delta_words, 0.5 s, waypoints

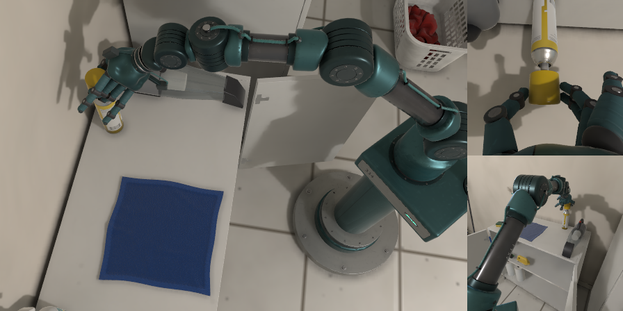R -254 963 602, -74 67 5, -6 1 -100, 53, tips 0 -38 145, 35 95 135, 12 33 147, -12 33 146, -35 95 135. Camera 2024, 7 92 39, 100 -7 0

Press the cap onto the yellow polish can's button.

R down 30 near 1 tipnear 1 close 15t500503500i500500500m500497500r500498500l500501500
